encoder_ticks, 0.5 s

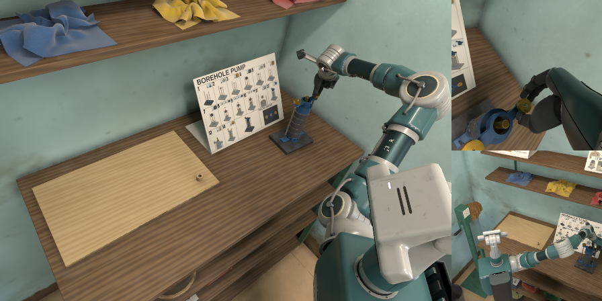R joints 33 139 -70 86 -83 57 -108, 92 -763 237, -1 1 -100, -32 -95 -1, 23, tips 15 29 124, 23 66 125, 6 68 126, -10 41 56, -22 42 51. Torso joints 702. Base. Camera 340 259 886, 4 -69 -72, -98 -18 12
2423,3634,1253,3027,1099,2701,821,23,15,29,124,23,66,125,6,68,126,-10,41,56,-22,42,51,702,0,0,2048

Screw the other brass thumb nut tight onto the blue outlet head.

2704,3633,1216,2993,1192,2634,183,8,16,39,122,23,62,124,6,62,124,-10,40,64,-21,39,58,703,0,0,2048
